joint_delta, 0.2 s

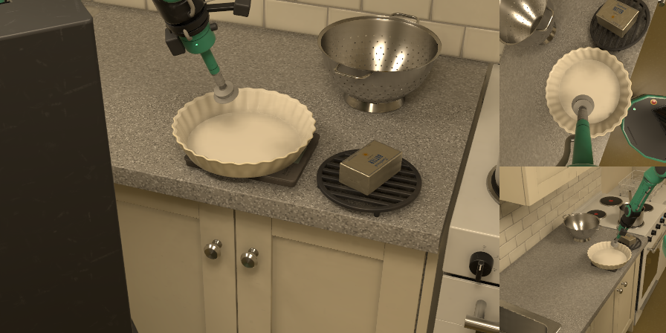R joints 69 2 63 88 19 2 -154, 226 -418 144, 16 -39 -91, -89 33 -30, 40. Torso joints 937. Camera -917 58 857, 75 -34 -57, -42 -91 -1

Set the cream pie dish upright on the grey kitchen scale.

R500504486513495498505500
